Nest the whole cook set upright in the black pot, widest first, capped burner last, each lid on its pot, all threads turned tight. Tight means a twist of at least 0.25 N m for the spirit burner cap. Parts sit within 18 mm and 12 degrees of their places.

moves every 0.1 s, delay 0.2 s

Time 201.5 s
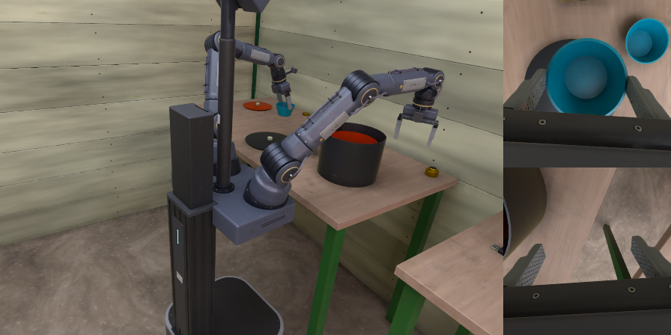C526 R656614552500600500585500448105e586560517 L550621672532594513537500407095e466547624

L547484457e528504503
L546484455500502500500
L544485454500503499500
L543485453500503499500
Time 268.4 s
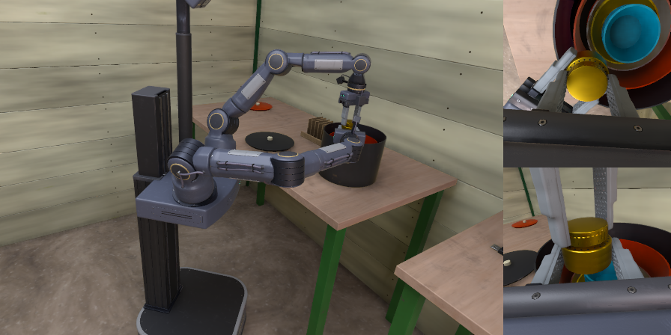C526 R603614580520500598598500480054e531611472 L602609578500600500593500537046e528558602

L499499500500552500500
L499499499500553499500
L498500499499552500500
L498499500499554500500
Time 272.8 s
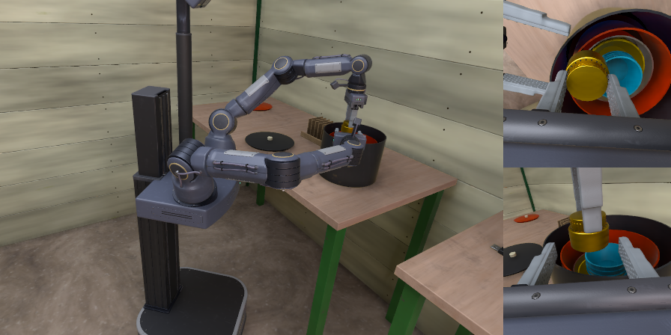C526 R599614569520505598598500480075e527608464 L603609578500600500498500600046e536567617

R478502482469500506500 L511494518501470500500
R477502481468500506500 L511495519500468500500
R477501480467500506500 L511496519500467500500
R477501479467500506500 L512497519500468499500
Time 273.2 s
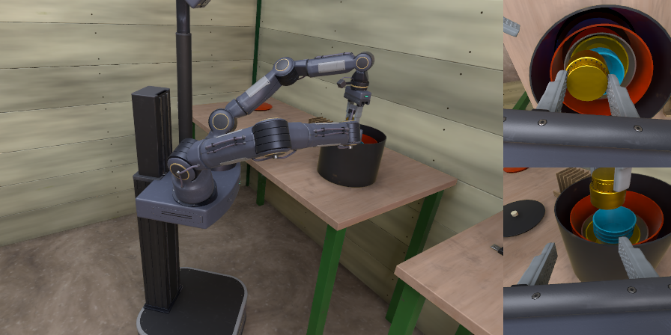C526 R591615560518543589598500480075e517584464 L607607584500600500462500593046e537568616

R477500479467500506500 L511501517500470499500
R476499477467500506500 L510505516500471500500
R476499477468500506500 L507507512500479500500
R477498477468499506500 L504507507501486500500
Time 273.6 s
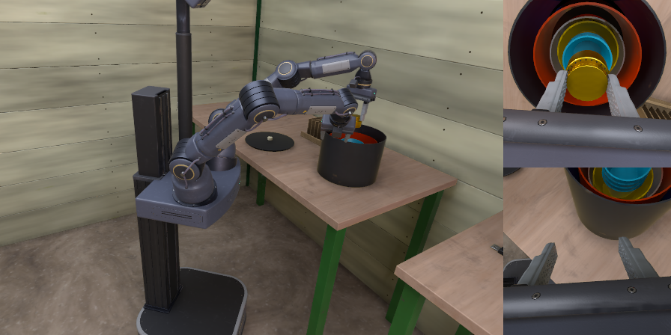C526 R582615551512580559598500480075e507564476 L612607592500600500425500566046e539571614

R477497478468499507500 L501504503
R478496479470500506500 L499501501
R483497484477500505500 L498499500
R488499490485499503500
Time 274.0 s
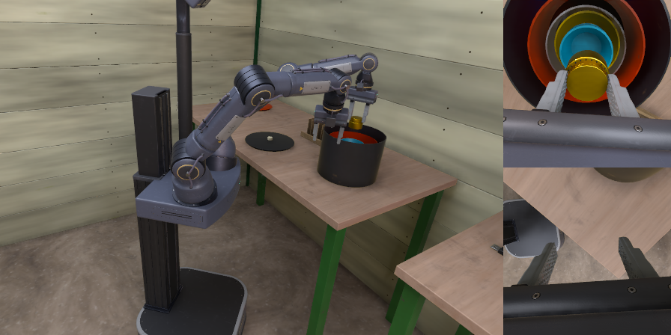C526 R573614542504598519598500480075e503556488 L614610595500600500415500552046e541573614

R494500495493499502500
hold
hold
hold
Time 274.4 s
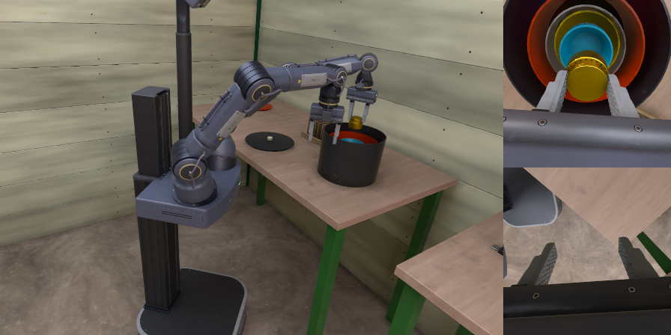C526 R569613538500600500598500480075e503555494 L614610595500600500415500552046e541573614

hold
hold
R498500500
R498501500
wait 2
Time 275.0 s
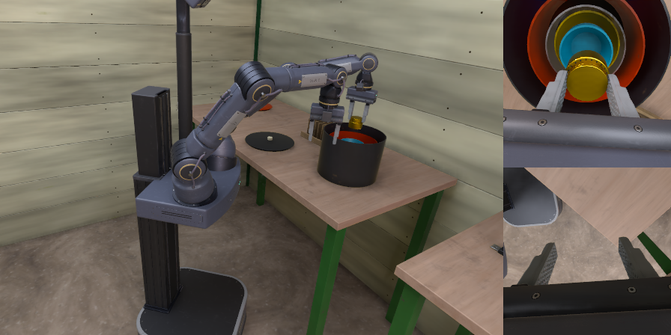C526 R569614538500600500598500480075e503555494 L614610595500600500415500552046e541573614

hold
L498507499
L498516499e500503511
L499529500
L499539500
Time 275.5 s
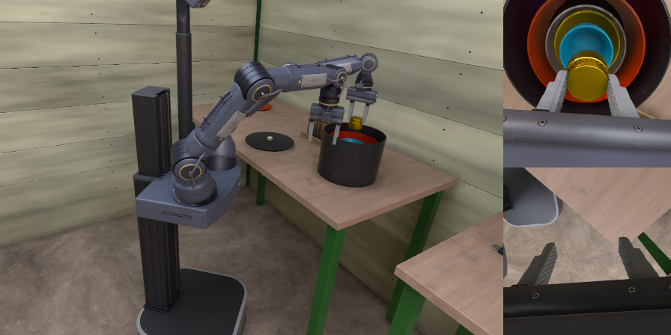C526 R569614538500600500598500480075e503555494 L614611595500600500415500552046e541572614

L498543500
L498539499
L498531500
L499523499
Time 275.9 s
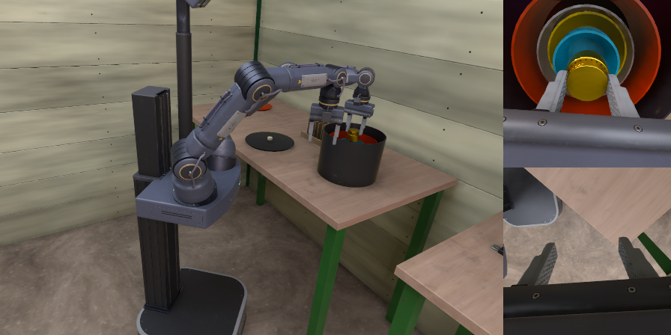C526 R569614538500600500598500480075e503555494 L614626595500600501415499552046e540574621

L499513500
L499507499
hold
hold
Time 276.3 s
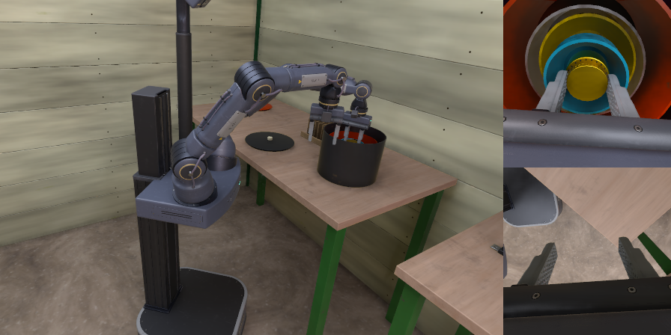C526 R569614538500600500598500480075e503555494 L614636595500600500415500552046e541576624

L498499500
hold
L498499500500499500510
L498499499500499500504
hold
L499497499
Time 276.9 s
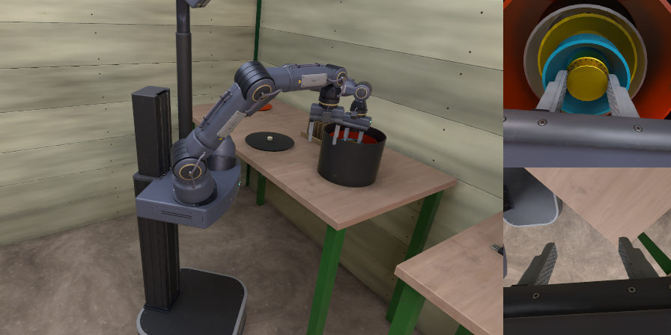C526 R569614538500600500598500480075e503555494 L614637595500600500415500552046e541576624

L499493500
L499488500
L499483499
L498476499
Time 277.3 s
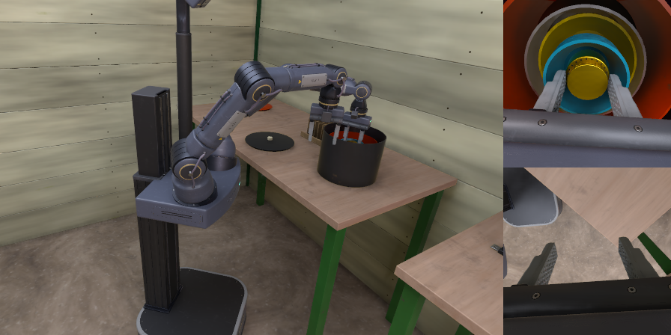C526 R569614538500600500598500480075e503555494 L614636595500600500414500552050e541575624

L498471499
L499473500
L499481499
L498490499
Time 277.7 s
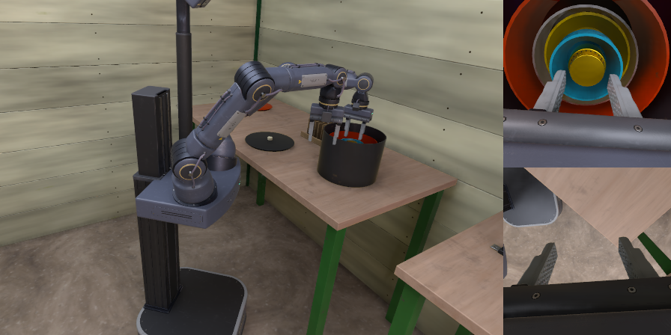C526 R569614538500600500598500480075e503555494 L614627595500600500414500552050e540574621

L498496499
hold
hold
L499496500
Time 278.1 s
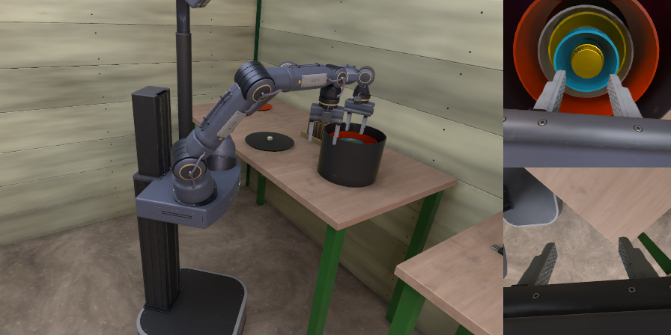C526 R569614538500600500598500480075e503555494 L614622595500600500414500552050e540573620

L498491502500499500500
L495484511499495500500
L492479523498489500500
L488482540497482501500
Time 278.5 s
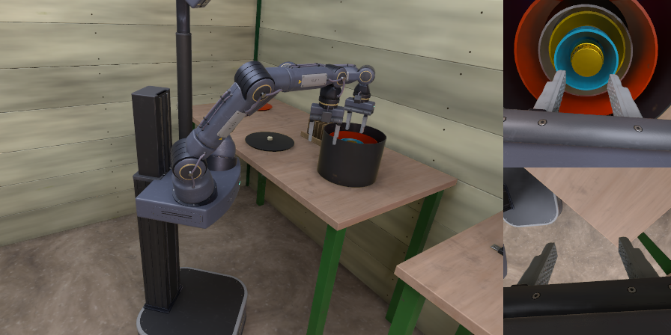C526 R569614538500600500598500480075e503555494 L614621595500600500414500551050e540573619

L484490552497475501500
L482498560496471501500
L482502561496471501500
L482506562495471501500e478498533
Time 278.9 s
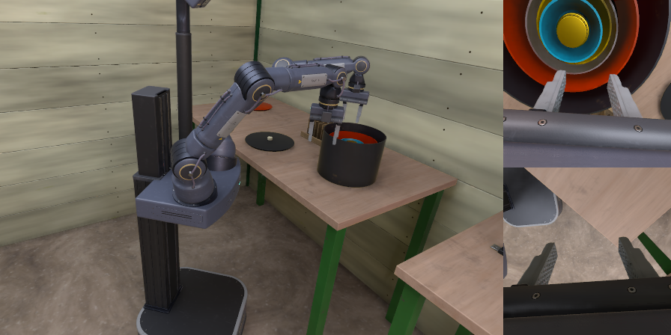C526 R569614538500600500598500480075e503555494 L610614610499600497404500529050e534569627

L482508562495471500500
L483510561496471499500
L483510561497471499500
L483511560496471498500
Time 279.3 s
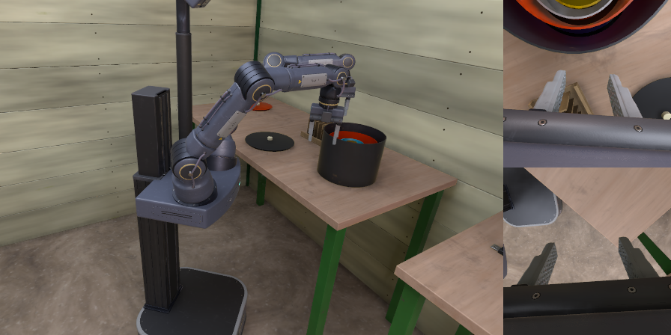C526 R569614538500600500598500480075e503555494 L603617636501599489401500488050e525567641

L484513560496471498500
L484514560497472498500
L485514560497472497500
L484516561498471497500
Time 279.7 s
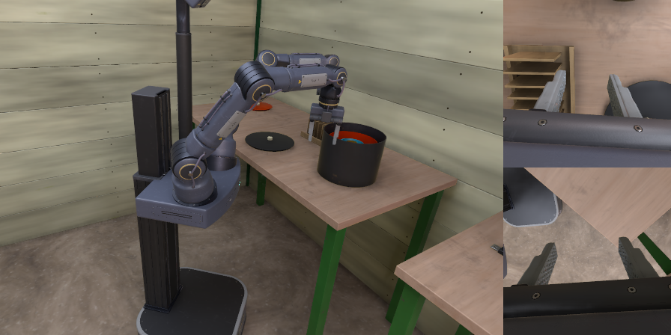C526 R569614538500600500598500480075e503555494 L597622662509599486415500447050e516566650

L484516561498472496500
L484518561498472496500
L484519561498472496500
L485521560499472496500
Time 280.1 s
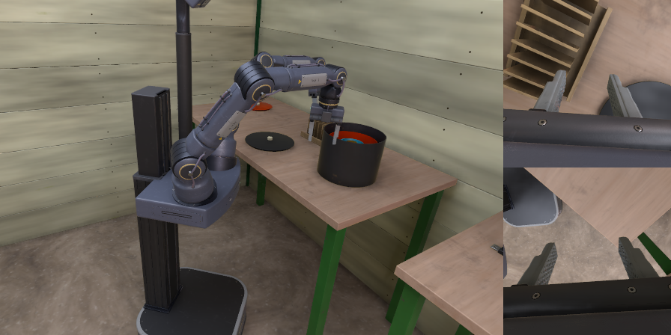C526 R569614538500600500598500480075e503555494 L591629688518597487443500418050e512570657

L485523559500473496500
L485526557500474496500
L485529556500474496500
L486533551501477496500
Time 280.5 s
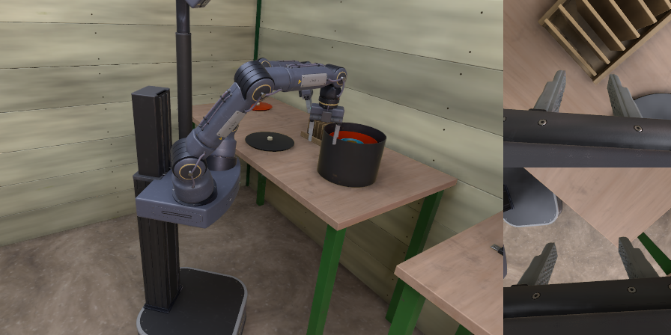C526 R569614538500600500598500480075e503555494 L586638713528596494480500402050e511578665

L489534541501481497500
L491530529501487498500
L495520515501493499500
L497510506
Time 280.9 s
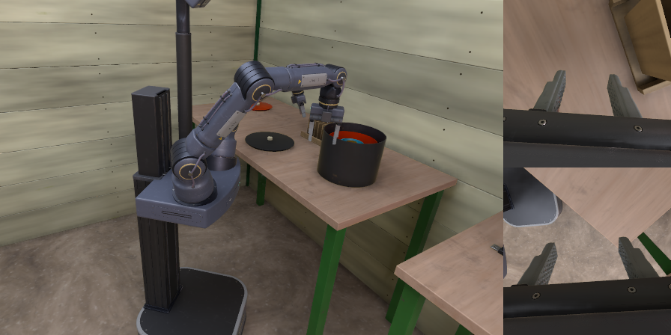C526 R569614538500600500598500480075e503555494 L580652735533594504514500401050e512591672

hold
L499499499500500500500
hold
hold
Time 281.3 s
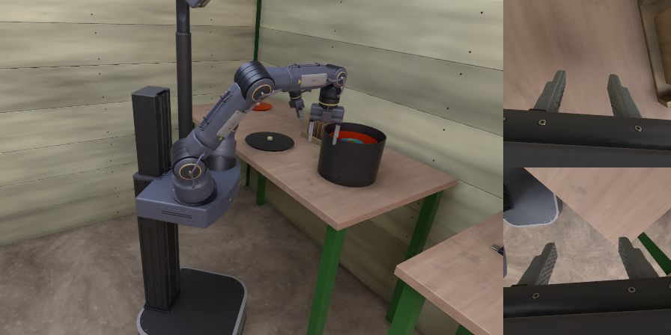C526 R569614538500600500598500480075e503555494 L580658740533594507520500402050e512596674

hold
hold
L498498498
L499497497
hold
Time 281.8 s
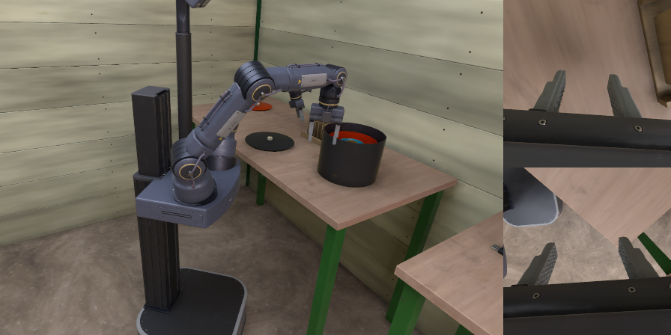C526 R569614538500600500598500480075e503555494 L580658740533594507520500402050e512596674

hold
hold
L498499499
B497504500
B491510501
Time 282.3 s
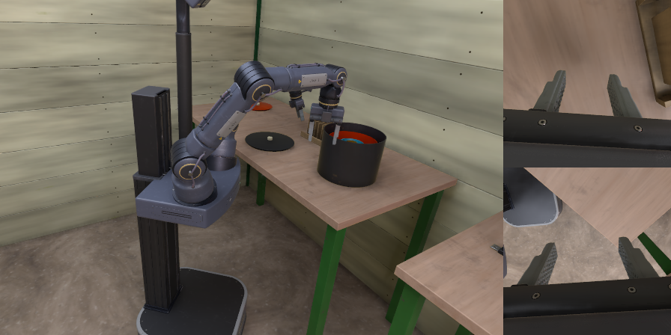C526 R569614538500600500598500480075e503555494 L580657739533594507520500402050e512595673

B484517501
B478524501
B472531501
B467537502
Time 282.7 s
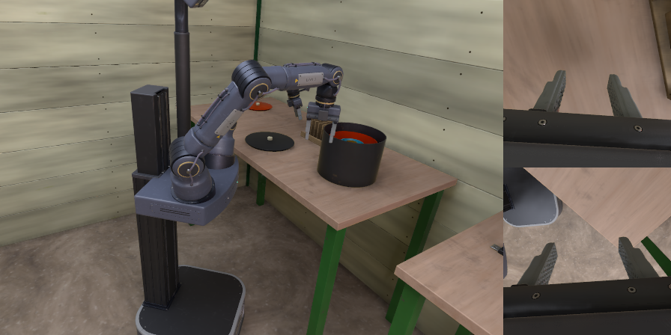C526 R566614544499600500598501481075e501555499 L576657745533594507520500402050e509595678

B462542503
B458546503
B456548503
B454551503
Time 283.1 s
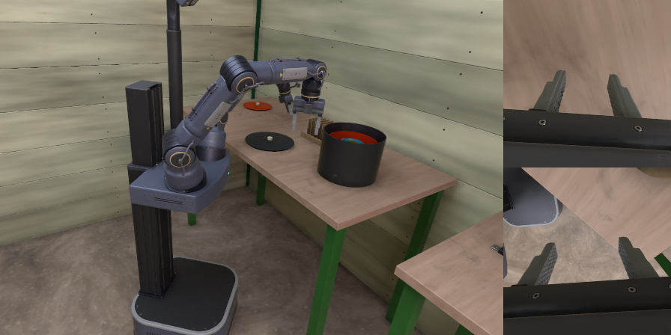C526 R555614564500600500598501481075e491555516 L564658765533594507521500402050e498595695

B452554503
B452554503
B452553503
B454551502
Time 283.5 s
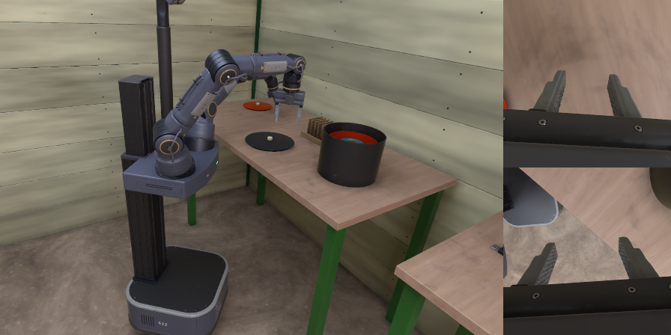C526 R540614590500600500598500482075e477555541 L547657791533594507522500402050e483595720

B456548502
B459545503
B464540503
B468535502
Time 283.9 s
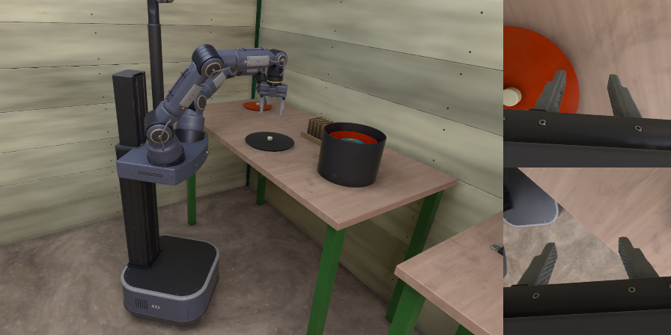C526 R525614614500600500598500483075e462555566 L531657815533594508522500402050e467595745

B474529501
B480522501
B486515501
B493508501
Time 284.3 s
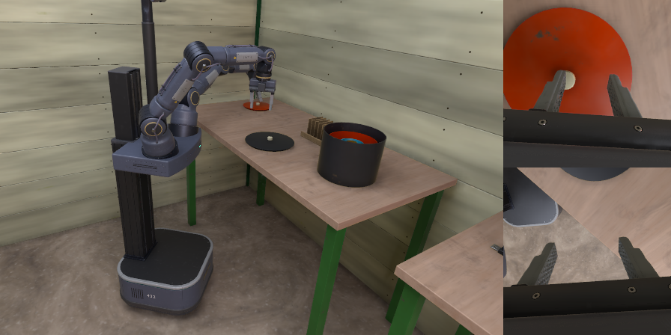C526 R515614631500600500599500483075e452555583 L520657832533594508523500403050e455595763

hold
hold
hold
hold
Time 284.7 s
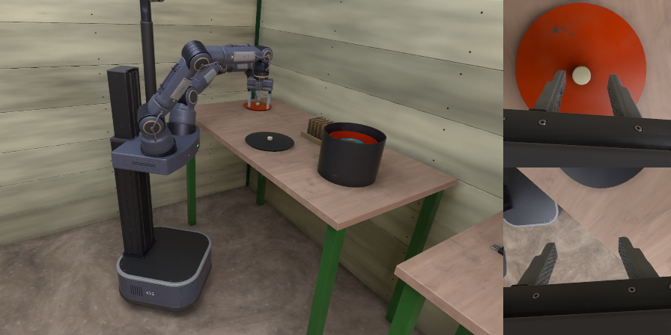C526 R513614634500600500599500483075e449555588 L517657836533594508523500403050e452595768

R498499500 L498499500500500500494
L498501501
L498504502
L497511503500499499500
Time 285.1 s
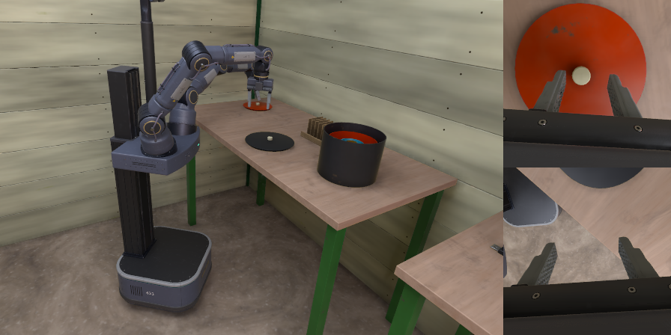C526 R513614634500600500599500483075e449555588 L517657836533594508523500403049e452595768

L496516504
L497519502
L498518501
L499512499
